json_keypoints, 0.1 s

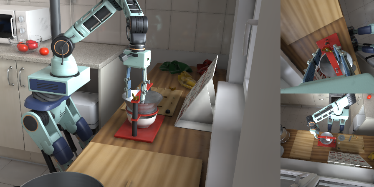R 472 -241 205, 0 0 -100, -99 17 0, 52. Base. Camera 794 -1444 663, -23 91 -34, 97 26 3
{"arm": {"points": [472.6, -240.4, 324.7, 507.7, -246.9, 204.6, 436.5, -234.7, 204.8]}, "base": [0.0, 0.0, 0.000]}

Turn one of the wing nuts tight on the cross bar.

{"arm": {"points": [471.7, -240.4, 325.1, 505.8, -229.8, 205.0, 437.3, -252.5, 205.2]}, "base": [0.0, -0.1, 0.000]}
